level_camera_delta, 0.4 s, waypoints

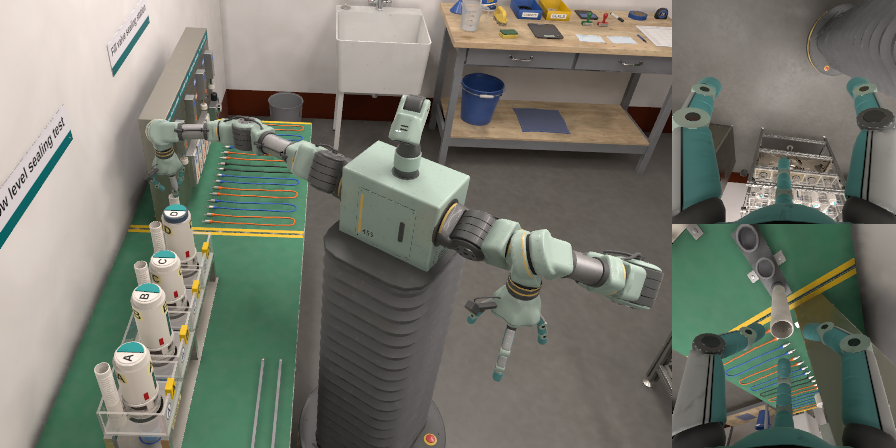R -504 1218 1670, 0 99 13, -50 -11 86, 50, tips 0 -33 147, 28 17 147, -28 16 146. L 376 920 780, 0 100 0, -64 0 77, 142, tips 0 82 147, 71 -41 147, -71 -41 147. Base. Camera 1447, 3 63 78, 100 -5 0

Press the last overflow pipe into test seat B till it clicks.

R499564500500500501501t500500500i500500500m501500500 B500500500
